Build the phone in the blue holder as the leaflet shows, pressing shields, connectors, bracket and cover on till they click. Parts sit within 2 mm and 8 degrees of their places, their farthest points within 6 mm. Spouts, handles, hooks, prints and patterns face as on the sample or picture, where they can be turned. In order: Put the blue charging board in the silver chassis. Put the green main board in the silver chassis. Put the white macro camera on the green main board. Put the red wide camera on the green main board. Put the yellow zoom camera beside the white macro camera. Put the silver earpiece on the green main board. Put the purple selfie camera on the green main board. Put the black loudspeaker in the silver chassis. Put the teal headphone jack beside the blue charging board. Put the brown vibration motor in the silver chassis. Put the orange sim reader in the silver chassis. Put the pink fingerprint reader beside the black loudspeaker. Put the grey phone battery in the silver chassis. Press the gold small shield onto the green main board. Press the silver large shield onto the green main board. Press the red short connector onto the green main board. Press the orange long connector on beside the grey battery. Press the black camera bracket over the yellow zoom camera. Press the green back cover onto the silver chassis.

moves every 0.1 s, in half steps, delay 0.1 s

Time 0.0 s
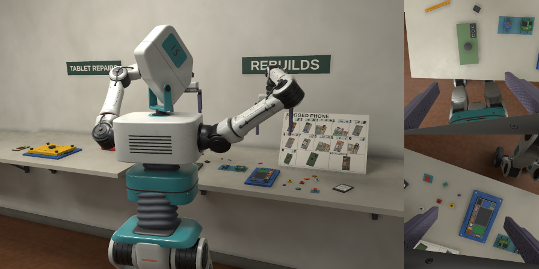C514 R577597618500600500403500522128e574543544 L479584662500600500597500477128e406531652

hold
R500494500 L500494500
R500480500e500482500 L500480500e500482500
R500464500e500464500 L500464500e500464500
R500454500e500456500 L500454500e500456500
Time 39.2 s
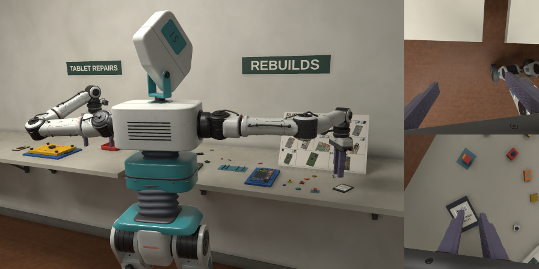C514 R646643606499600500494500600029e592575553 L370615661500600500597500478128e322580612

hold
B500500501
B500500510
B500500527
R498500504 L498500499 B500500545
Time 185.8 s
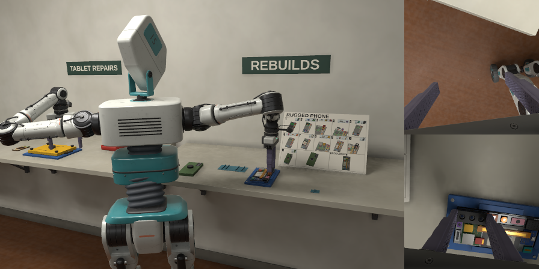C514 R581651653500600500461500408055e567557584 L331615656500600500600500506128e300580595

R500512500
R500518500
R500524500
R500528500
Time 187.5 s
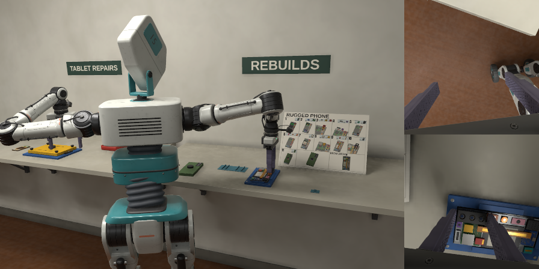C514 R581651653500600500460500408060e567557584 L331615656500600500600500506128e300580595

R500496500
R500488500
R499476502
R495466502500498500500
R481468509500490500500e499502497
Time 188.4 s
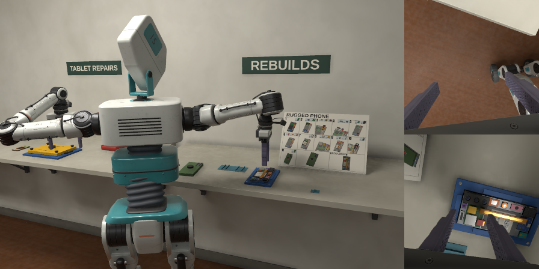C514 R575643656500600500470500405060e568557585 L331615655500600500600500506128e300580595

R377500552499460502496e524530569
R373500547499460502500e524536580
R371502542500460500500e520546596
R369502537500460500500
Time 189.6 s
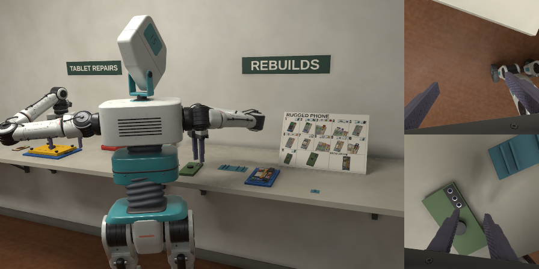C514 R490645678501600500559499419047e559590655 L331615656500600500600500506128e300580595

R470510498501488503500
R489506500
hold
R500500500
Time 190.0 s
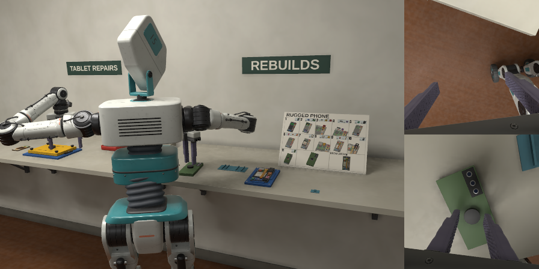C514 R481647678501600500568500426047e553593662 L331615656500600500600500506128e300580595

hold
R500502500
R501512498
R500522496
R500524496500498500500
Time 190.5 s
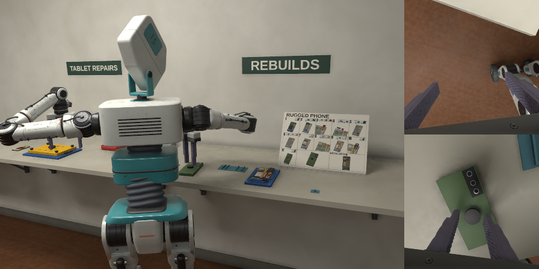C514 R481648678500600500568500426047e553594661 L331615656500600500600500506128e300580595

R499518497
R500512500
R500508500
hold
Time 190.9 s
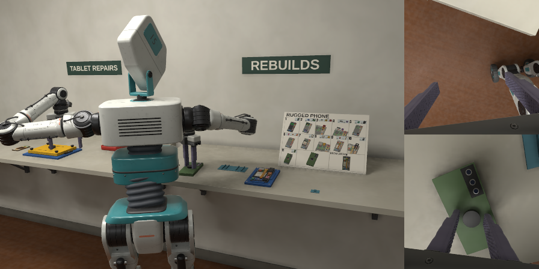C514 R481653677500600500568500427047e553595660 L331615656500600500600500506128e300580595

hold
R500500500500500500478
hold
hold
hold
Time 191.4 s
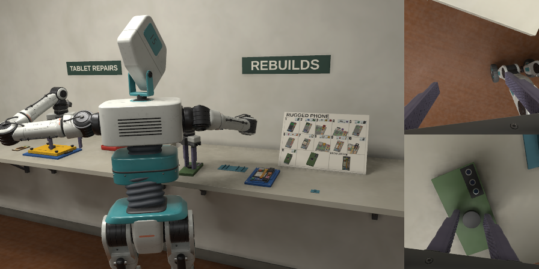C514 R481653677500600500568500427043e553596660 L331615656500600500600500506128e300580595

hold
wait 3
R500494500
R500486500
R500474500
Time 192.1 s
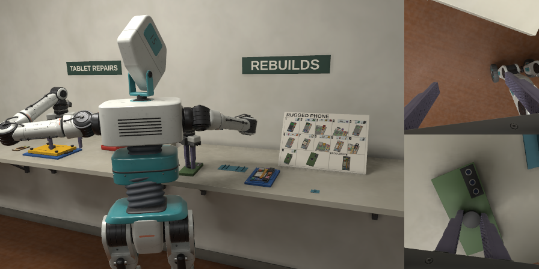C514 R481653677500600500568500427032e553596660 L331615656500600500600500506128e300580595

R504464500
R521462502
R543468506498502499500
R575482508
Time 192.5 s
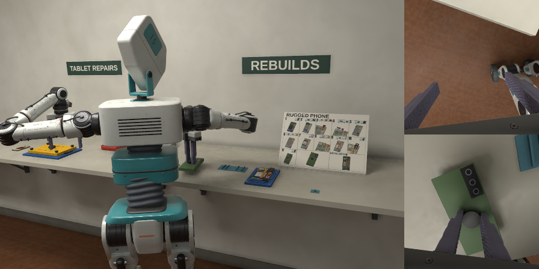C514 R482647677500600500568500427032e555592660 L331615656500600500600500506128e300580595

R603494508500504500500
R620500500
R628500492501504498500
R630498482501504498500
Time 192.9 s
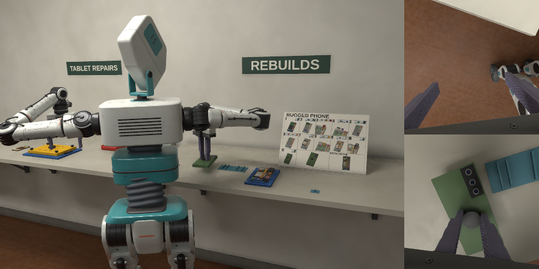C514 R504643678500600500566500425032e568584641 L331615656500600500600500506128e300580595

R628498471501504498500
R625500458500504500500
R621500448500504500500e492436372
R615498436499504497500e480444380
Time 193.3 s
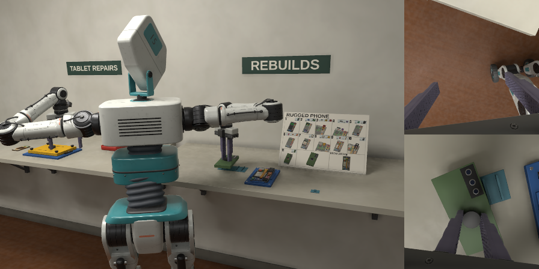C514 R531643672499600500564500423032e574568611 L331615656500600500600500506128e300580595

R608500427499504497500e469448386
R601500417499504497500e458452390
R594500414501504498500e452462401
R576506420500504500500e456474420
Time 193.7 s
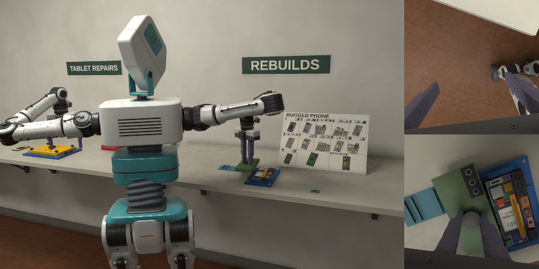C514 R555643656500600500562500421032e568557585 L331615656500600500600500506128e300580595

R558510431
R534510456498502499500
R516508479
R506504492
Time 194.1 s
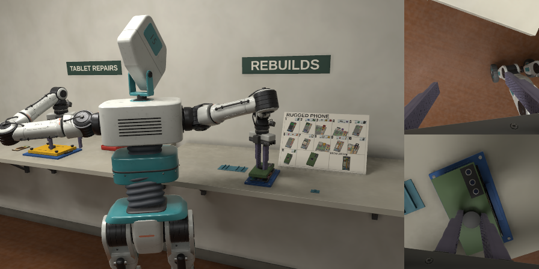C514 R568645642500600501560501420032e560553571 L331615655500600500600500506128e300580595

hold
hold
hold
R500506500
R498514499
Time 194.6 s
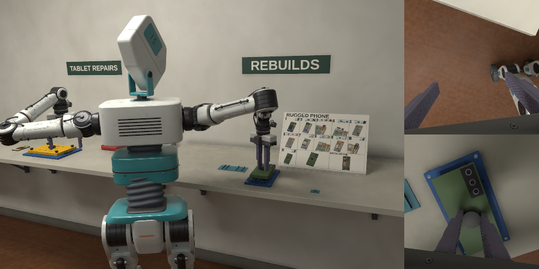C514 R569646641500600500559500420032e559552571 L331615656500600500600500506128e300580595

R498514499
R498512499
R500508500
R500506500
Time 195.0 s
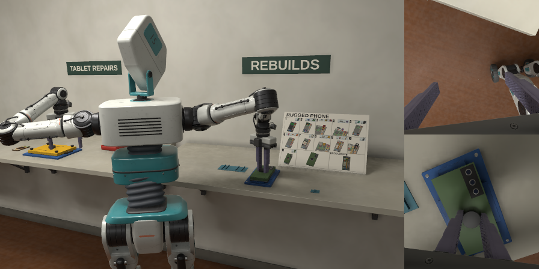C514 R569648641500600500559500420032e560553572 L331615656500600500600500506128e300580595

R500508500
R500510500
R500516500
R500520500
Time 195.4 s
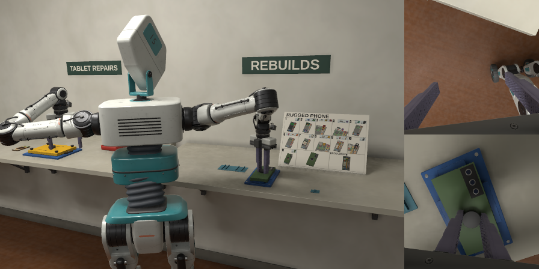C514 R569649641500600500560500420032e560553572 L331615655500600500600500506128e300580595

R500524500
R501528498
R500532500
R500536500
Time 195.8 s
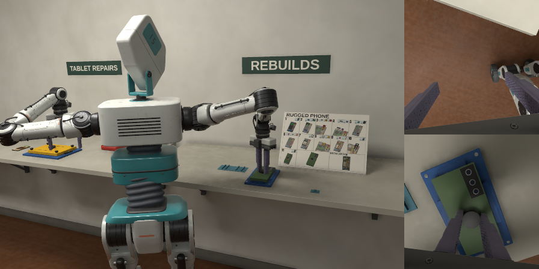C514 R569650641501600500560500420033e560553572 L331615655500600500600500506128e300580595

hold
hold
R500516500
R500502500499500502510e498506495
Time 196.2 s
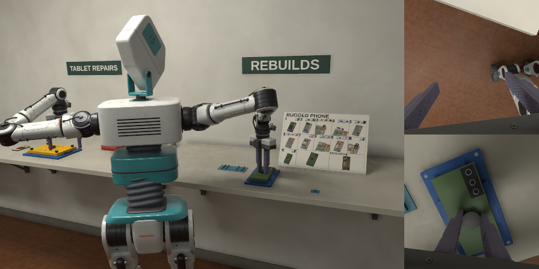C514 R569650641501600500559500420033e561553573 L330616655500600500600500506128e300580595

R500500500499500502505
R500498500
hold
hold
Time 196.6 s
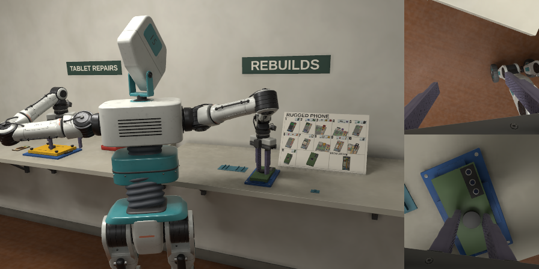C514 R569650641500600500560500420042e560553572 L331615655500600500600500506128e300580595

hold
hold
R500492500
R500480500
R498460499
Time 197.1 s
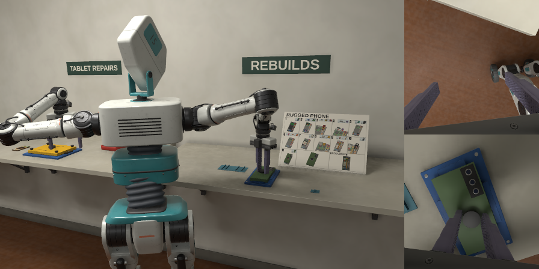C514 R569649641500600500559500420038e560553572 L331615656500600500600500506128e300580595

R498442499
R500432500
R500430500500500500540e488494486
R500432500e491496490
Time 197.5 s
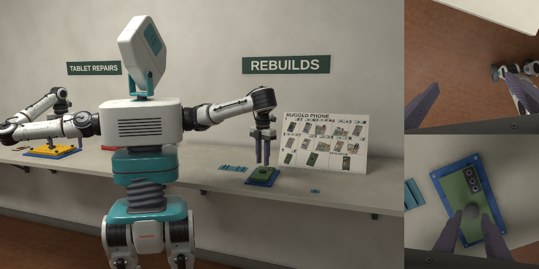C514 R569639641500600500559500420038e557551569 L331615656500600500600500506128e300580595

R500436500e492494492
R500454500
R500472500
R500488500
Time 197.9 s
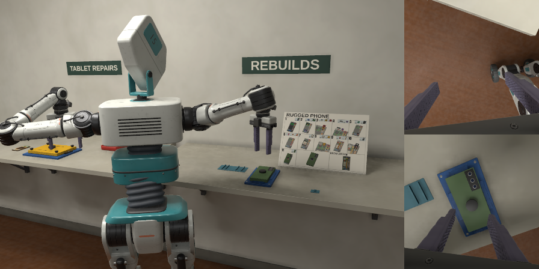C514 R569624641500600500559500420063e555549567 L331615656500600500600500506128e300580595

hold
hold
hold
hold
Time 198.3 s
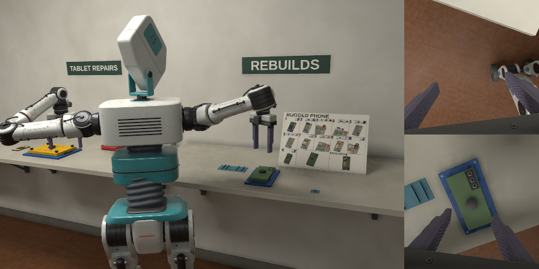C514 R569622641500600500559500420078e555549567 L331615656500600500600500506128e300580595

hold
hold
hold
hold
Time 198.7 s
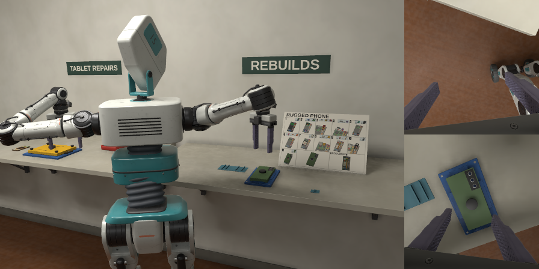C514 R569622641500600500559500420078e555549567 L331615656500600500600500506128e300580595

hold
